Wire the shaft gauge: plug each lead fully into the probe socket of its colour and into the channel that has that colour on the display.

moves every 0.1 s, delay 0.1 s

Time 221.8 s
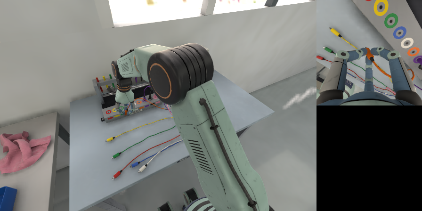C547 R460635365495600496577507563010t500486644i511505644m488506645e511538304

R517494517511498486500
R517495519511499486500
R516496520512499486500
R515498523512498486500
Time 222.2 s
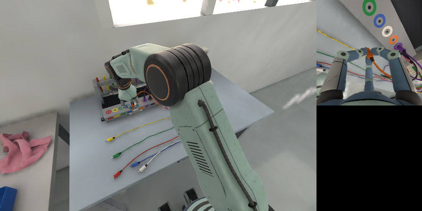C547 R468633374515598513574480564010t500486644i511505644m488506645e509538303

R513501526512498487500
R507506530510499489500
R502510531508499491500
R500509524505499494500
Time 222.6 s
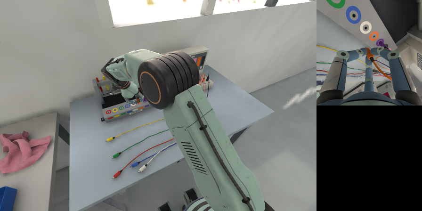C547 R472634387531591527568459561010t500486644i511505644m488506645e504545307

R500506515503500497500
R500502507502500498500
hold
hold
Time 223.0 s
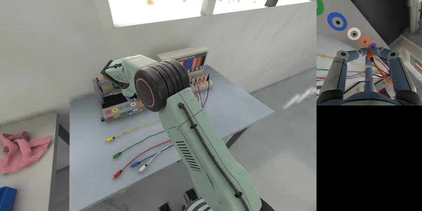C547 R472636391534589529566455560010t500486644i511505644m488506645e502549310

R500501500
hold
Ri484493490
hold
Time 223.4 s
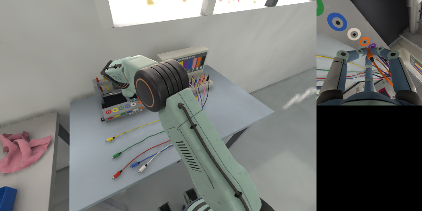C547 R472636391534589529566455560010t500486644i511506644m488506645e502549310

hold
R496504502
R492508505500501499500
R495509504
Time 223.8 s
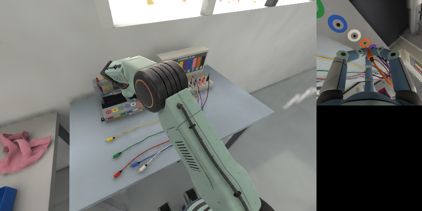C547 R470638392535589529566455560010t500486644i511506644m488506645e500552311

R500507502
R503506500
R503506500500500501500
R501507500498500502500
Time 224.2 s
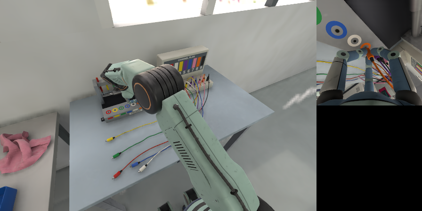C547 R470640392535589529566455560010t500486644i511506644m488506645e500553312

R500509501496500504500
R500511501495500505500
R500513501495500506500i485491491
R500512501496500504500
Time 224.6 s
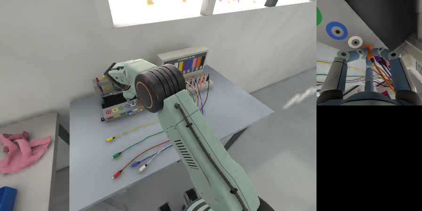C547 R470643393529593524569463562010t500488644i511507644m488507645e502554314

hold
R500509500499500501500t500510495i484490490m518489488
hold
hold
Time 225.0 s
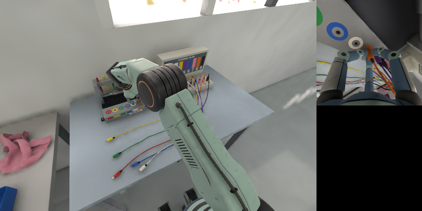C547 R470643393527594523570465562010t500488643i511507643m488507644e502554314

R499504500t500507496i488492493m514492492
R499500500t500503499i496497498m505497498
R499499501499500500500t500499500i501501500m499501500
R499496500t500497500i502502500m498502500
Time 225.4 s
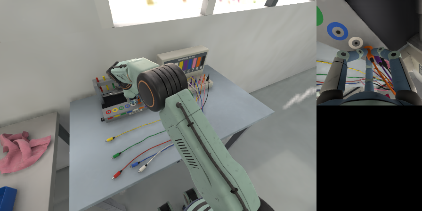C547 R470643393527594522570465563012t500486644i512507644m487507645e503554314

R497489497
R493481493499500501500i501501500
R486477485496500505500
R481478476493500508500i501500500m499500500
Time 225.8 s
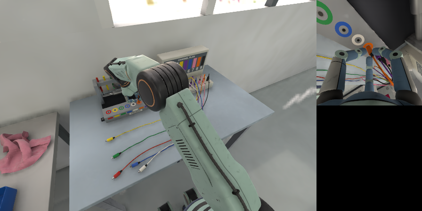C547 R467636389524595519571469563016t500484644i513509644m486509645e503550311

R488484465492500509500t500497501i503501501m498501501
R500493455491499509500t500495502i504501502m497501501
R509499450492499509500t500496503i504502503m497501502
R514503451493500507500t500497502i503501502m498501501
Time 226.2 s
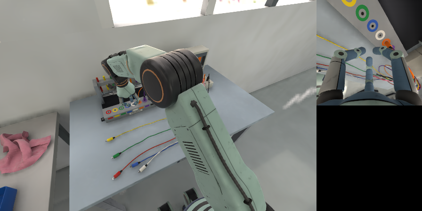C547 R465632371511599509573486567023t500480646i517510646m483510646e509537303

R517504452494500506500t500502499i497498499m504498499
R518505452494499506500t500501500i499499500m501500500
R519506452494499506500
R518506453494500506500t500499501
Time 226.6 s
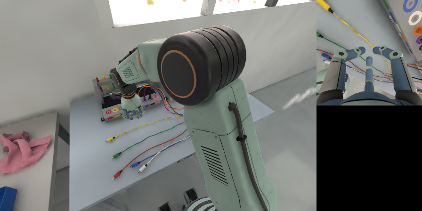C547 R472634349501600501573499568022t500480646i516509646m484509646e518525292

R518506452494500506500t500501500
R519506452494499506500i499500500m500499500
R519506452494499506500t500504498i495497498m505497498
R518507452494499506500t500501500i499500500m499500500
